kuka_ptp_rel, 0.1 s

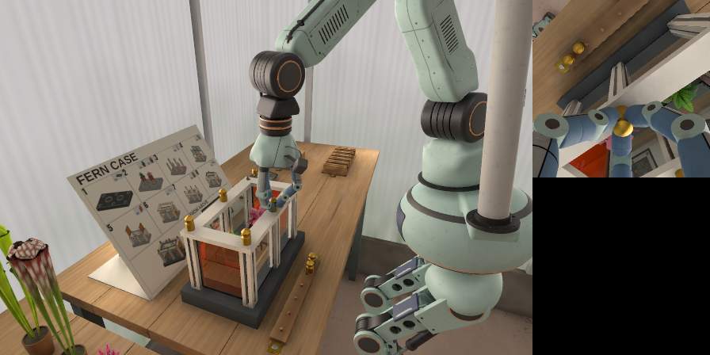R joints -50 21 102 -11 51 36, 309 368 194, 3 0 -100, 94 35 3, 8, tips 0 -10 144, 11 6 144, -11 7 145. Torso joints 250. Base. Camera 99 879 504, 37 -83 -42, -92 -40 -2

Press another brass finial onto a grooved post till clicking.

PTP_REL {A1 0.04, A2 0.11, A3 0.00, A4 -0.01, A5 -0.11, A6 -0.02}
GRIP(44.2)
SET_thumb({thumb_x 0.0, thumb_y -3.8, thumb_z 4.4})
SET_index({index_x 3.2, index_y 2.1, index_z 7.0})
SET_middle({middle_x -3.4, middle_y 1.5, middle_z 7.7})
